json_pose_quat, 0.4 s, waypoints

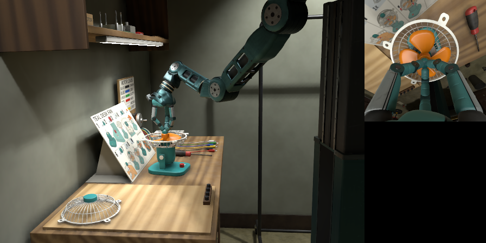R 463 -377 189, -1 0 -100, -95 -30 1, 9, tips 0 -13 152, 11 6 153, -11 7 152. Base. Camera 383 1102 495, 1 -98 -19, -100 0 -3
{"arm": {"position": [0.463, -0.377, 0.189], "rotation": [0.003, 0.808, -0.590, -0.001], "gripper": 0.009, "thumb": [0.000, -0.013, 0.152], "index": [0.011, 0.006, 0.153], "middle": [-0.011, 0.007, 0.152]}, "base": [0.000, 0.000, 0.000]}

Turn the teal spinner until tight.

{"arm": {"position": [0.464, -0.377, 0.186], "rotation": [0.001, 0.481, -0.877, -0.001], "thumb": [0.000, -0.013, 0.153], "middle": [-0.011, 0.006, 0.152]}}
